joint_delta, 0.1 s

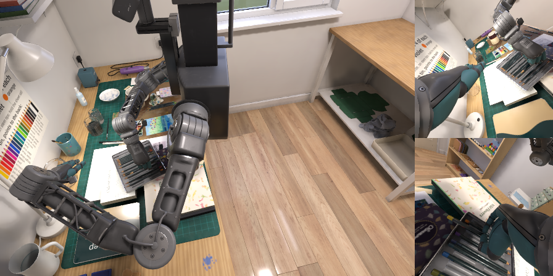R joints 58 13 -83 108 79 -67 -33, 274 139 829, 1 -1 -100, -51 86 -1, 0, tips 17 35 106, 20 54 108, 6 44 63, -10 43 56. L joints 28 73 -15 111 105 -81 -41, 450 331 991, -1 0 -100, -35 94 1, 30, tips 56 -104 74, 27 -143 97, 4 -154 102, -18 -145 98. Torso joints 368. Base. Camera -42 733 1678, 4 -67 -75, -100 -1 -5

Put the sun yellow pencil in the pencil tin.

R503431499426502501482501t501507497i501494496m500500500r500500500 L499500501500501501500501t500500500i500500500m500500499r500500500 B500500500
